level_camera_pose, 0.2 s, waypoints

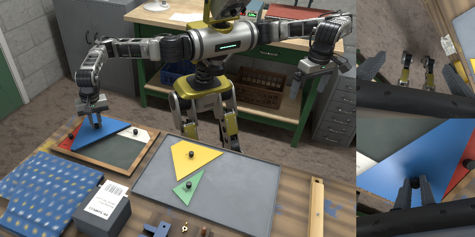R -312 723 841, 1 100 -2, -92 0 -38, 17. L 442 536 803, 0 100 0, -92 0 -39, 110. Base. Camera 1627, 1 63 77, 100 -1 0
R422681460501600498408500462017 L611634451500600500408500461110 B500500500

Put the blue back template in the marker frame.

R422681460501600497408500461008
